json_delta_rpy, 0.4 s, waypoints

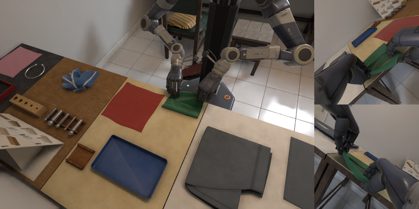R 462 -56 11, 49 23 -84, 83 17 53, 20, tips 15 27 125, 21 62 126, 4 62 126, -12 63 122, -28 68 109. L 465 63 42, 17 -15 -97, -95 25 -20, 0, tips 14 -40 125, 22 -51 126, 4 -48 125, -12 -47 121, -28 -49 109. Base. Camera 1055 191 800, -49 -33 -81, -44 89 -9

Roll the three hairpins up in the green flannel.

{"right": {"position": {"x": -3.7, "y": 1.2, "z": 1.9}, "rotation": {"roll": -1.0, "pitch": 4.0, "yaw": 0.4}, "grip": 0.01, "thumb": {"thumb_x": -0.9, "thumb_y": 9.4, "thumb_z": -0.9}, "index": {"index_x": 0.0, "index_y": -10.7, "index_z": -0.9}, "middle": {"middle_x": 0.0, "middle_y": -9.9, "middle_z": -0.9}, "ring": {"ring_x": 0.0, "ring_y": -9.9, "ring_z": 0.1}, "little": {"little_x": 0.7, "little_y": -9.1, "little_z": 0.0}}, "left": {"position": {"x": 0.0, "y": 0.0, "z": 0.1}, "thumb": {"thumb_x": 2.7, "thumb_y": -18.7, "thumb_z": -7.0}, "index": {"index_x": -1.4, "index_y": 13.0, "index_z": -5.0}, "middle": {"middle_x": 0.4, "middle_y": 3.4, "middle_z": -1.9}, "ring": {"ring_x": 0.0, "ring_y": 0.1, "ring_z": 0.0}, "little": {"little_x": 0.1, "little_y": 0.0, "little_z": 0.0}}, "base": {"forward": 0.1, "left": 0.0, "turn_left": 0.0}}
